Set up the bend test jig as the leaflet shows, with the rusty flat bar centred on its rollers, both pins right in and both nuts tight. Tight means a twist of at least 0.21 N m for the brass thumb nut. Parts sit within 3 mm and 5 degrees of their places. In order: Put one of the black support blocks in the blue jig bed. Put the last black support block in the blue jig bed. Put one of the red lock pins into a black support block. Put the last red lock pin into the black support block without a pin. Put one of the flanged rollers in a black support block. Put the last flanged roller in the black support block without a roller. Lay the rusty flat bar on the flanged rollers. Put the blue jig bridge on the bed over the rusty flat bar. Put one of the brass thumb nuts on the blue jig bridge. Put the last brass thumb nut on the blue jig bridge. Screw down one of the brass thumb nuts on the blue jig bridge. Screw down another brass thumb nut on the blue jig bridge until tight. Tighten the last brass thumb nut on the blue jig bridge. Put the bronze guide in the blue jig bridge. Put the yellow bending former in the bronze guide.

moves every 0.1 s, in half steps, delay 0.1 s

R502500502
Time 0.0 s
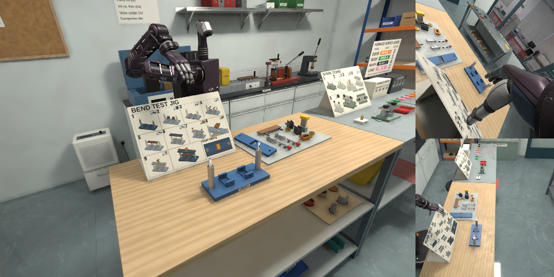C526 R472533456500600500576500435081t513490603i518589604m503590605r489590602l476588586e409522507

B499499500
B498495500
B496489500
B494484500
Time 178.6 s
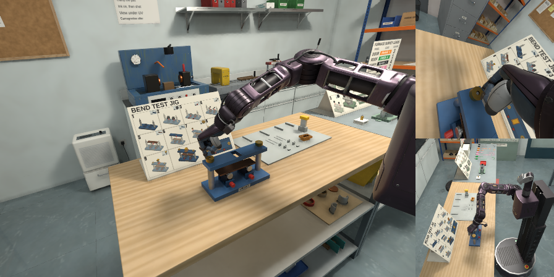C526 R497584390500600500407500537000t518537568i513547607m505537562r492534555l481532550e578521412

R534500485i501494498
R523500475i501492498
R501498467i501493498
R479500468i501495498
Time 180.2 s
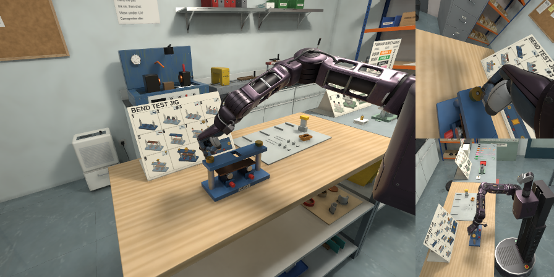C526 R497585390500600500407500537000t518537568i513547606m505537562r492534555l481532550e577521412

R534498485i501493498
R527500480i501493498
Ri501493498
Ri500498499
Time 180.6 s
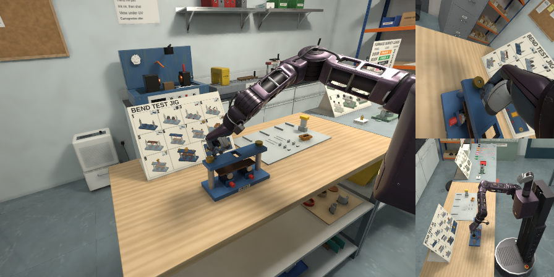C526 R503585388500600500407500537000t518537568i515539604m505537562r492534555l481532550e580520414

Ri500501500
hold
R501498496i500501501
R491498486
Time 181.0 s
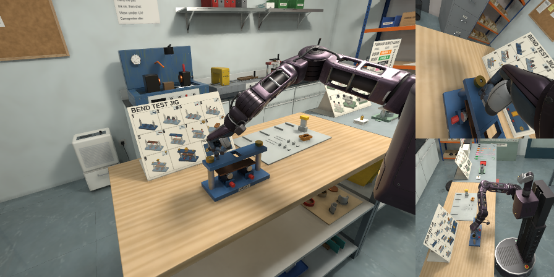C526 R502585388500600500407501537000t518537568i515538604m505537562r492534555l481532550e580520414

R481500475
R474500473i499502501
R471500477i499502501
R469500486i499505502
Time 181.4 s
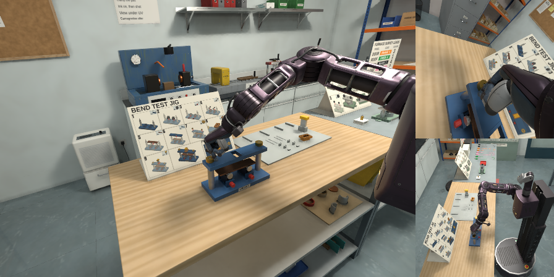C526 R499585384501600500407501537000t518537568i515534602m505537562r492534555l481532550e576521410

R464502495i499508503
R461500510e482504481
R466500521i498510504e487504486
R489500527i498508502e503502504
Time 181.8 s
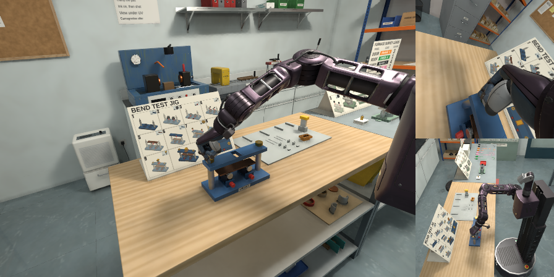C526 R493585384501600500407501537000t518537568i515539604m505537562r492534555l481532550e572522407

R519500523i499502500
R533498520i500499500
R532498516i500499500
R531500510
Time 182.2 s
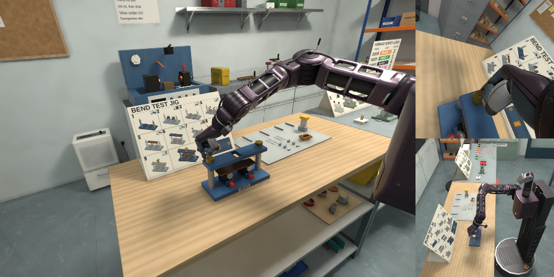C526 R495585389500600500407500537000t518537568i513546606m505537562r492534555l481532550e576522411

R533500501
R533500489i501494498
R530500478i501493498
R510498469i501494498
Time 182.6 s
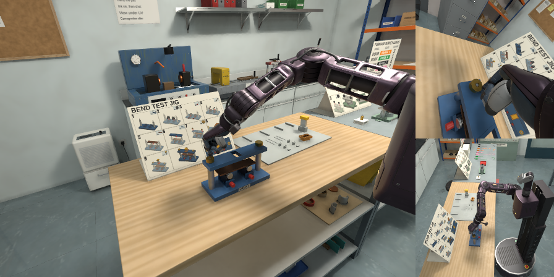C526 R501585390500600500407500537000t518537568i514543605m505537562r492534555l481532550e579521413

R489498467i501495499
R474500475i500499500
R471500479i500502501
R469500486i499505502e477502476
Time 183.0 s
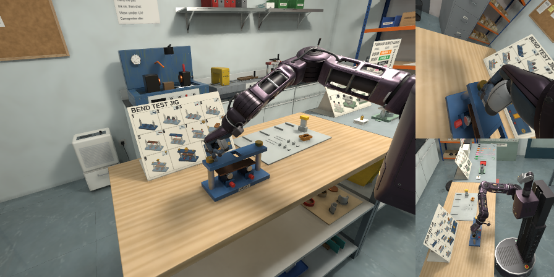C526 R499585384500600500407501537000t518536568i515534602m505537562r492534555l481532550e576521410

R466502495i499507503
R461502510i498509503
R466500521i498509503
R490500529i499507502
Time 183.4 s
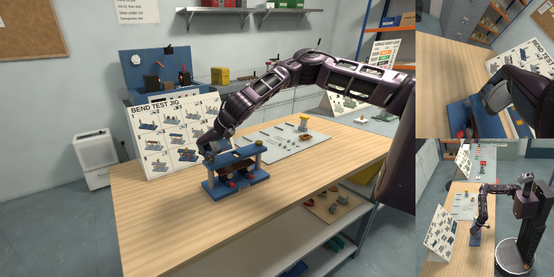C526 R493585384501600500407501537000t518537568i515538604m505537562r492534555l481532550e572523407

R517500523
R533498520i500502501
R532498516i500499500
R527500521
